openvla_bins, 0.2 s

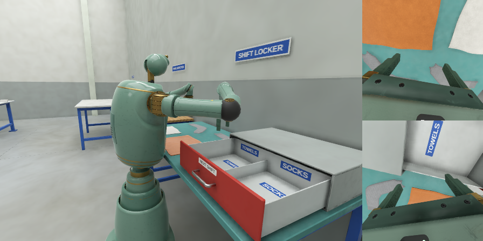R 246 36 1016, 0 98 21, -62 17 -77, 110. L 62 -51 1430, -1 98 20, -31 -20 93, 110. Base. Camera 1265, 1 -98 -21

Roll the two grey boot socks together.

128 128 128 128 128 128 255 128 128 128 128 128 128 255 139 118 130
